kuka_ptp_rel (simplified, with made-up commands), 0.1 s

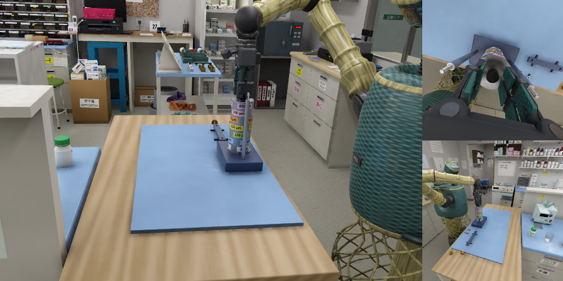R joints 155 43 46 121 -48 -77 49, 555 -177 272, 0 3 -100, 10 -99 -2, 36. Torso joints 528. Base. Camera 707 1054 581, -4 -93 -37, -100 3 4

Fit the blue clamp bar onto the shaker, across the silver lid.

PTP_REL {A1 -0.75, A2 -0.67, A3 0.26, A4 -1.67, A5 0.14, A6 -0.41, A7 -0.77}
